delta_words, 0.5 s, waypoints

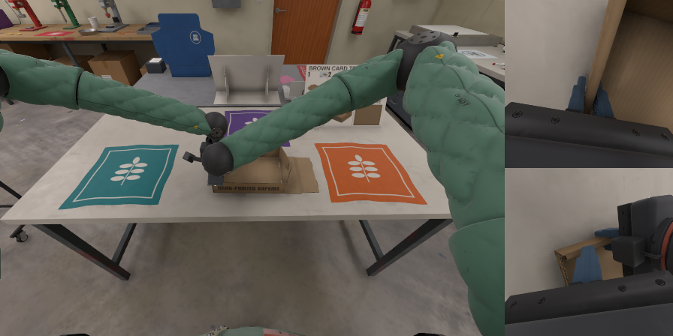R -135 510 482, -24 80 55, 2 -56 83, 0. L -142 567 553, -9 100 0, 100 9 -2, 13. Base. Head 0 45. Camera 589, 0 71 70, 100 0 0

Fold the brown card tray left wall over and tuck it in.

R left 2 up 6 tipnear 1 tipright 1 L left 1 up 1 away 1 tipleft 1 close 3 B500500500 E500499
